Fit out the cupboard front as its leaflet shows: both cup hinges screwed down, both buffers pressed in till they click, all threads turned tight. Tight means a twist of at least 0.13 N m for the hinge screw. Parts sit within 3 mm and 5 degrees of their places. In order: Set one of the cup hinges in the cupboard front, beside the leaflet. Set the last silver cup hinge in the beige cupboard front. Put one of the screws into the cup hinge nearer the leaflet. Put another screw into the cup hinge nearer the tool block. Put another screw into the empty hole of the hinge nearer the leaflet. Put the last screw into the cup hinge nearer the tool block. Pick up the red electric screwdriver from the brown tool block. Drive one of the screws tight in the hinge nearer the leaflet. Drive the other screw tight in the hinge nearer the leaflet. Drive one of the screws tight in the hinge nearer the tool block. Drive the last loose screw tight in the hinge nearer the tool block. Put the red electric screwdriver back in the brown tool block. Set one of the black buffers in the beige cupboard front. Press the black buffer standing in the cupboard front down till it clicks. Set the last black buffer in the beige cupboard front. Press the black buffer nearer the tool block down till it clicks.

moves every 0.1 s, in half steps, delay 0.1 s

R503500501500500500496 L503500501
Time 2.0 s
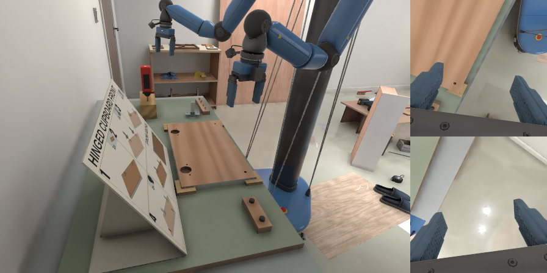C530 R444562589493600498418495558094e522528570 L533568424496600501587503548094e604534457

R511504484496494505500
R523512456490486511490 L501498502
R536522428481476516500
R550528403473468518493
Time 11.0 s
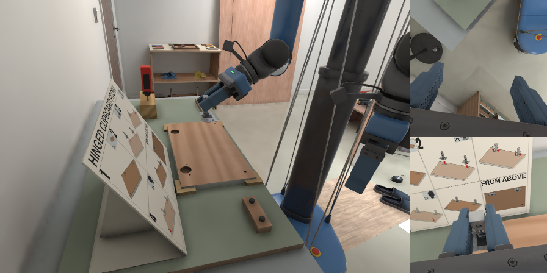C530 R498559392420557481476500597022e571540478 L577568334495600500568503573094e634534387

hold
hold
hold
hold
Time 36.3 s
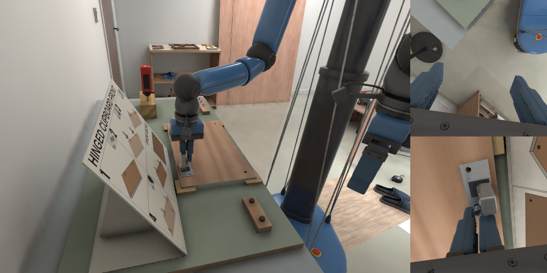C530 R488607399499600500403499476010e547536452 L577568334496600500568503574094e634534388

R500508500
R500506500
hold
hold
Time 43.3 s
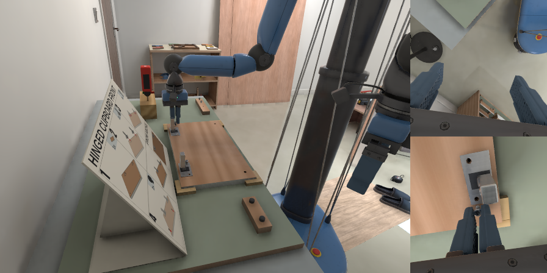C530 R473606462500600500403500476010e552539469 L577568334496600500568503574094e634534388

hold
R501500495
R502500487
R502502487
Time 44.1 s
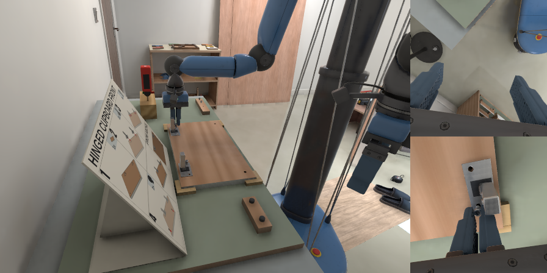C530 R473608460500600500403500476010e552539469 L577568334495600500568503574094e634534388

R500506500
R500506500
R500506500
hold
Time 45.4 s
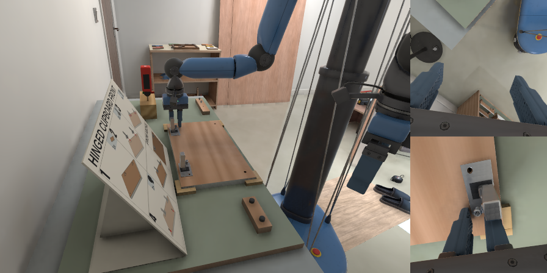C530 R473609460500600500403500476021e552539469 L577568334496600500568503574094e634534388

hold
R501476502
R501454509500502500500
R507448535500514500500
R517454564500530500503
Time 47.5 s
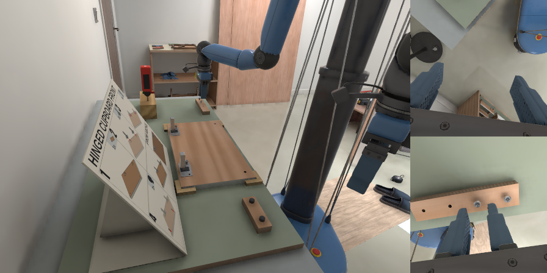C530 R500603532500600500476500597027e559540479 L577568334496600500568503574094e634534388

R500514500500500500495
R500528500498500501493
R500530500
R500524500
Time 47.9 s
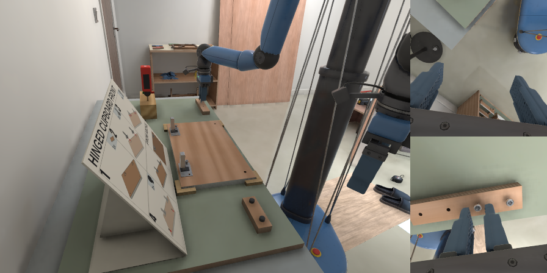C530 R500608532500600499476501597020e559540479 L577568334495600500568503574094e634534388

R500514500
hold
hold
R500498500500500500480
hold
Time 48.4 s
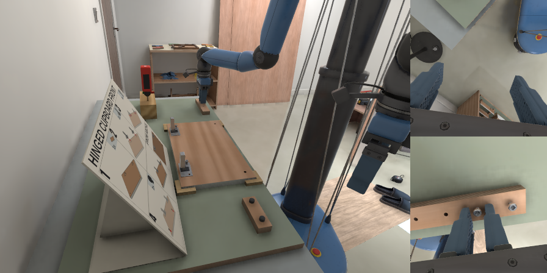C530 R500610532500600499476501597020e559540479 L577568334495600500568503574094e634534388

hold
hold
R500500500
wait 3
R500486500
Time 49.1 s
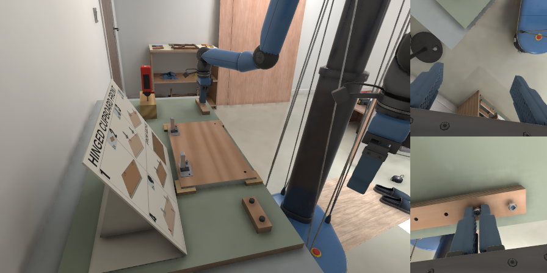C530 R500610532500600499476501597010e559540479 L577568334495600500568503574094e634534388

R499470498500498500500
R497452488501490502500
R496442470501476502500
R493462432503444501500
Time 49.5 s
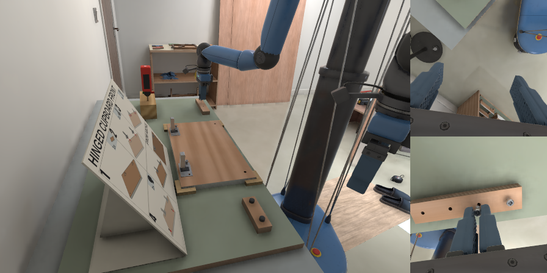C530 R500602530499600500470500595010e561540477 L577568334496600500568503574094e634534388

R486486397504414502500
R484498382502400503500
R484500379501394502500
R484502382501394502500
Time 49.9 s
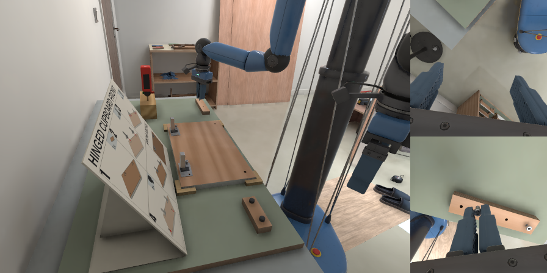C530 R497598508497600502418497557010e571541469 L577568334496600500568503574094e634534388

R483502385501394502500
R483500385501394502500
R484500386502396503500
R484500386502396503500
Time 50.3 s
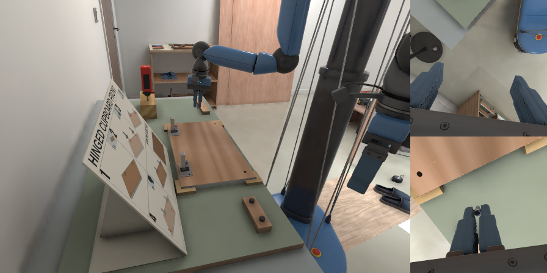C530 R493598482495600501402495480010e576540470 L577568334496600500568503574094e634534388

R483500385504394502500
R482500383504394502500
R483500380502394503500
R486500378502394503500
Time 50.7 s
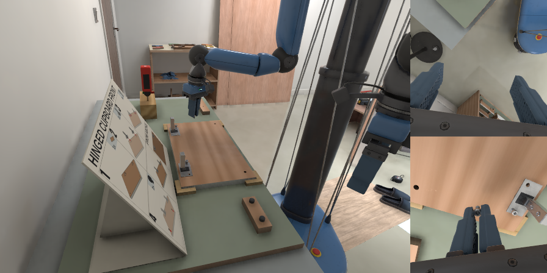C530 R490598456492600500447496415010e572540471 L577568334496600500568503574094e634534388

R491498378503394505500
R497494376503396505500
R506492376502396508500
R515488375502394508500
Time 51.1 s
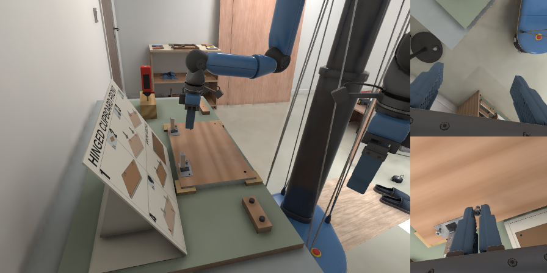C530 R489597429490599496524498403010e565540468 L577568334496600500568503574094e634534388

R523486377503396510500
R531482380502398511500
R537482381502400511500
R534490380505400509500
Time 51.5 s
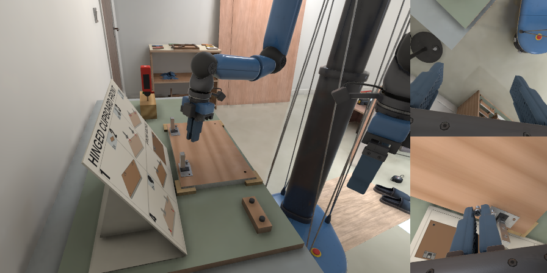C530 R495594403488599490586505449010e560540462 L577568334496600500568503574094e634534388

R524502386509404507500
R495526417514424496500
R469550447521444488500
R469554474518464487500
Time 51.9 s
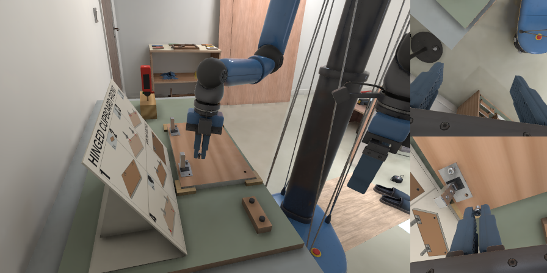C530 R497597382494600493599507511010e548535445 L577568334495600500568503574094e634534388

R482548497510482494500
R492530507503494498500
R499508505
R502498503
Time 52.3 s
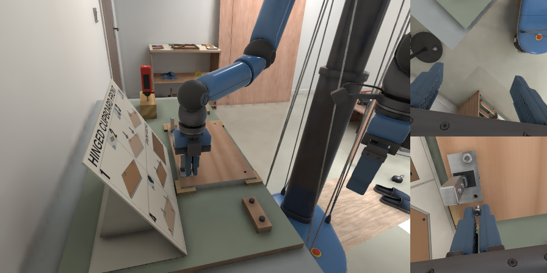C530 R493606380500600500597500524010e543532441 L577568334496600500568503574094e634534388

hold
hold
R495502503
R494504510
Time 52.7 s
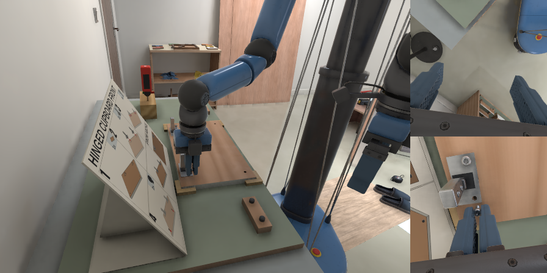C530 R493606381499600500597501524010e544532441 L577568334495600500568503574094e634534388

R496504514
R497502511
R499502505
R499506503
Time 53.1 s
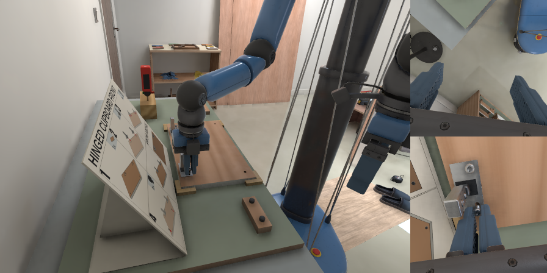C530 R492607383500600500597501524010e544533442 L577568334496600500568503574094e634534388

R500508500
R499506498
R500506500
R501506502
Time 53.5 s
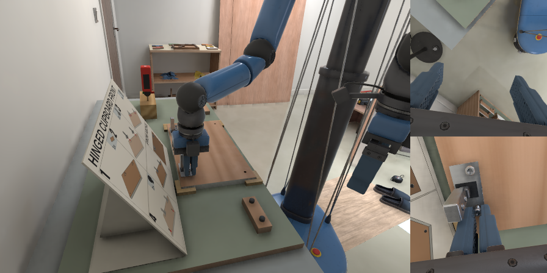C530 R492608383500600500597501524010e543532442 L577568334496600500568503574094e634534388

R501506502
hold
hold
R501504502
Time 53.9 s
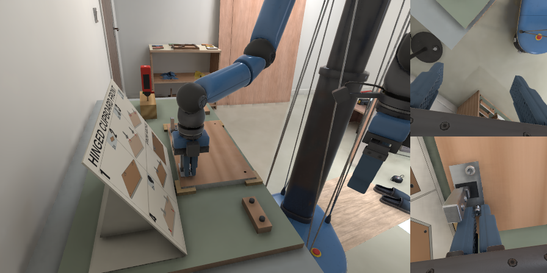C530 R492608383499600500597501524010e543532442 L577568334495600500568503574094e634534388

R501502502
R502502503
hold
R504504502
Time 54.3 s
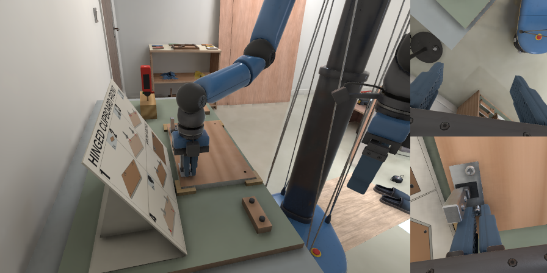C530 R492608383499600499597501524010e544532442 L577568334496600500568503574094e634534388

R501506502
hold
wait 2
R501504502
R499502503
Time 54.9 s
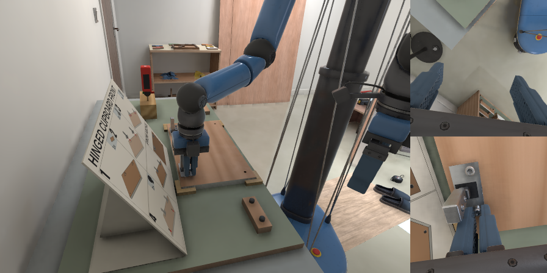C530 R492608383499600500597501524010e544532442 L577568334495600500568503574094e634534388

hold
R500502500
R501502497
R503502498
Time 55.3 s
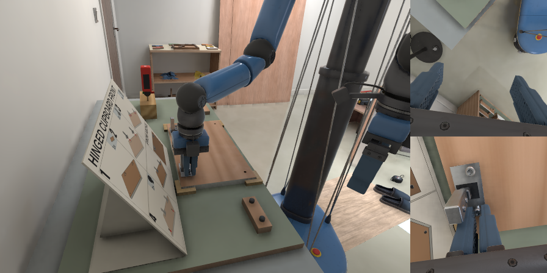C530 R492608383499600500597501524010e543532442 L577568334495600500568503574094e634534388

hold
R504502502
R501504502
R498504501
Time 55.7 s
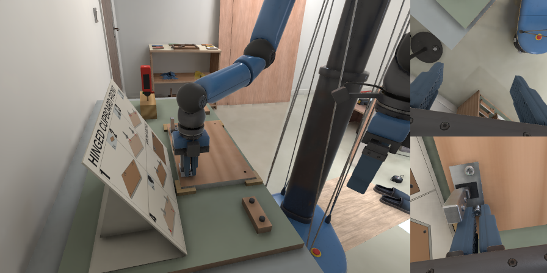C530 R492609383500600500597500524010e544532442 L577568334496600500568503574094e634534388

R498502501
hold
hold
R500502500500500500511
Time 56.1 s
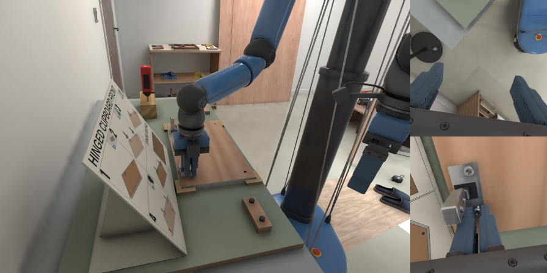C530 R492609383500600500597500524010e544532442 L577568334495600500568503574094e634534388

hold
hold
hold
hold
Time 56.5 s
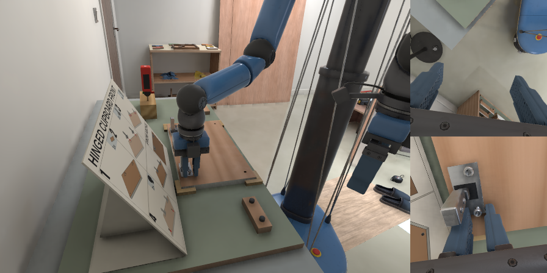C530 R492609383500600500597500524021e544532442 L577568334496600500568503574094e634534388

R500498500
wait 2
R501476497
R501448495
R503426489
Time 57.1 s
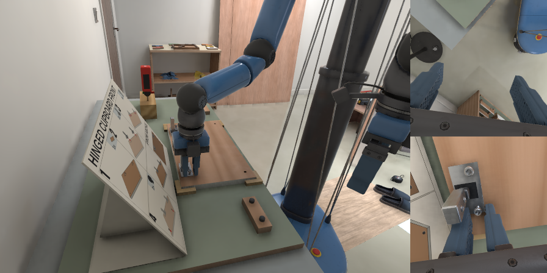C530 R492605383500600499597501524021e544533443 L577568334496600500568503574094e634534388

R505414488
R502424492
R502446499
R500472500
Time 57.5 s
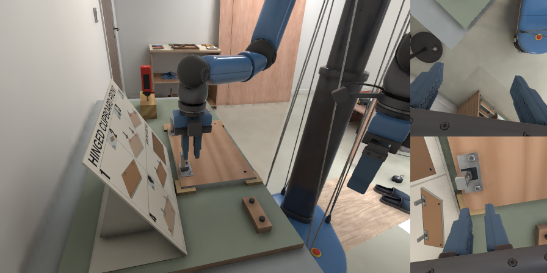C530 R493589381499600499597501524021e544533442 L577568334495600500568503574094e634534388

R500492500
hold
hold
B500500497
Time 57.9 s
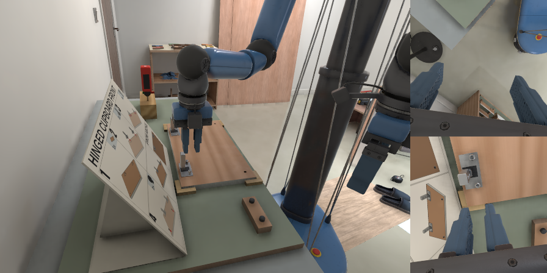C530 R493587381500600500597500524021e544533442 L577568334496600500568503574094e634534388

B500500488
B499500475
B499500462
B499500451
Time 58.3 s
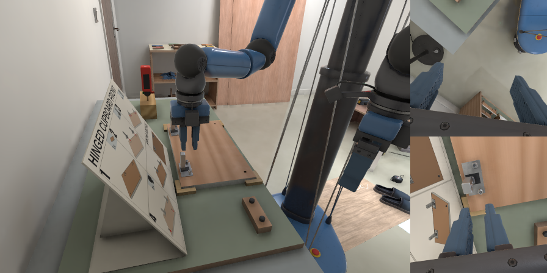C530 R489587388499600500598501519021e544533448 L571568337495600500572503570094e629534387

B499500441
B498500434
B498500430
B498500428
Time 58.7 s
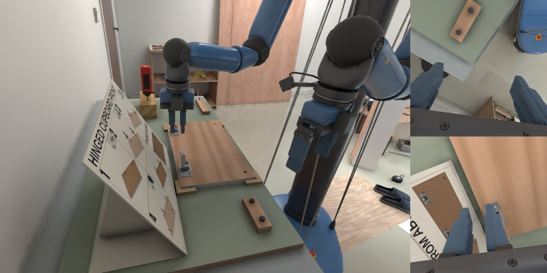C530 R478587415500600500600500500021e544533465 L549568350496600501583503555094e616534388

B498500428
B498500431
B498500436
B499500443
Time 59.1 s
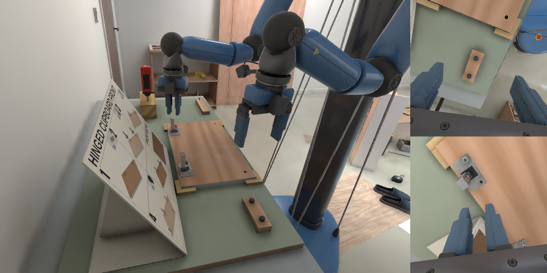C530 R473587449500600500598500478021e548533483 L528568370496600502593503535094e601534393

B499500453
B499500464
B499500476
B500500489
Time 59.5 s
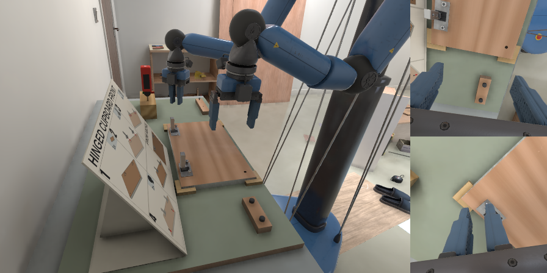C530 R474587470500600500594500465021e551533492 L517568384496600502597503523094e594534396

hold
hold
hold
hold
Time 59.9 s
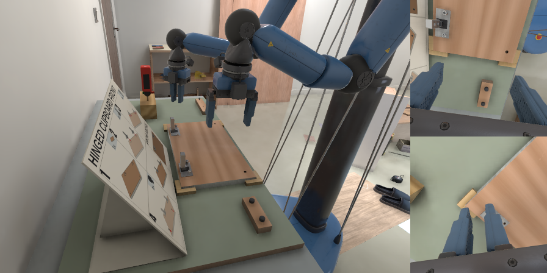C530 R474587471499600500593500464021e551533492 L517568385496600502598503522094e594534396

hold
R509504527499492503500
R517508557499484503503
R527512582500476504500
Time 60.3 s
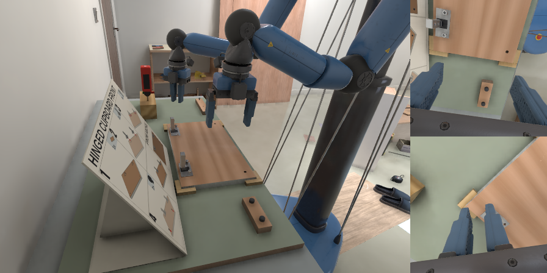C530 R475587475499600500595501468021e555534495 L517568385496600503598503522094e594534396

R533514599500470504500
R537518610501470502500
R536518613503472501504
R536518613504472500500
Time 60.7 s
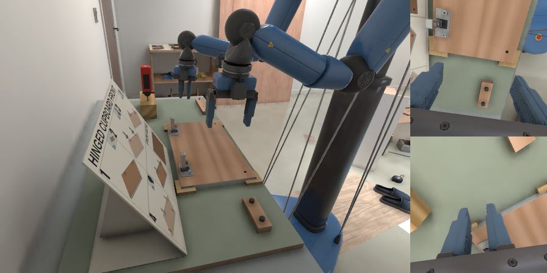C530 R482591498496600499599503489025e565538502 L517568385496600503598503522094e594534396

R536518613503472498500
R536518613502472496500
R536518613502474496500
R536520609502476496500
